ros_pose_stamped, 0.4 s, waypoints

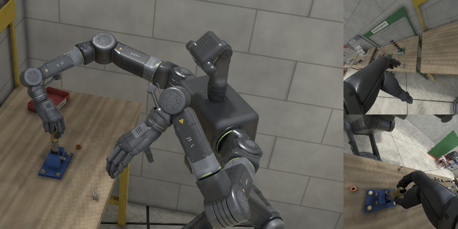R 481 -320 163, 0 0 -100, -39 92 0, 25, tips 15 26 125, 24 66 126, 7 66 126, -10 40 66, -21 39 60. L 418 244 458, 0 0 -100, -100 0 0, 96, tips 15 12 123, 21 -106 124, 4 -106 125, -13 -107 122, -28 -104 102. Base. Camera 852 1203 1381, -40 -71 -58, -90 43 10
right_pose: {position: {x: 0.4806, y: -0.3204, z: 0.1632}, orientation: {x: -0.201, y: 0.980, z: 0.001, w: 0.002}}
right_gripper: {position: 0.0249}
right_thumb: {thumb_x: 0.0155, thumb_y: 0.0259, thumb_z: 0.1250}
right_index: {index_x: 0.0236, index_y: 0.0656, index_z: 0.1261}
right_middle: {middle_x: 0.0065, middle_y: 0.0661, middle_z: 0.1256}
right_ring: {ring_x: -0.0097, ring_y: 0.0403, ring_z: 0.0656}
right_little: {little_x: -0.0209, little_y: 0.0392, little_z: 0.0596}
left_pose: {position: {x: 0.4180, y: 0.2441, z: 0.4582}, orientation: {x: 0.708, y: -0.707, z: 0.000, w: 0.003}}
left_gripper: {position: 0.0960}
left_thumb: {thumb_x: 0.0150, thumb_y: 0.0120, thumb_z: 0.1231}
left_index: {index_x: 0.0211, index_y: -0.1056, index_z: 0.1242}
left_middle: {middle_x: 0.0040, middle_y: -0.1062, middle_z: 0.1253}
left_ring: {ring_x: -0.0125, ring_y: -0.1069, ring_z: 0.1215}
left_little: {little_x: -0.0281, little_y: -0.1044, little_z: 0.1022}
base: {forward: 0.0000, left: 0.0000, turn_left: 0.000}

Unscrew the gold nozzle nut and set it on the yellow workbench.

right_pose: {position: {x: 0.4804, y: -0.3202, z: 0.1626}, orientation: {x: -0.410, y: 0.912, z: -0.002, w: 0.002}}
right_gripper: {position: 0.0077}
right_thumb: {thumb_x: 0.0157, thumb_y: 0.0399, thumb_z: 0.1220}
right_index: {index_x: 0.0229, index_y: 0.0577, index_z: 0.1244}
right_middle: {middle_x: 0.0065, middle_y: 0.0602, middle_z: 0.1236}
right_ring: {ring_x: -0.0097, ring_y: 0.0403, ring_z: 0.0626}
right_little: {little_x: -0.0209, little_y: 0.0392, little_z: 0.0566}
left_pose: {position: {x: 0.4182, y: 0.2443, z: 0.4581}, orientation: {x: 0.708, y: -0.707, z: 0.000, w: 0.003}}
base: {forward: 0.0000, left: -0.0001, turn_left: 0.000}
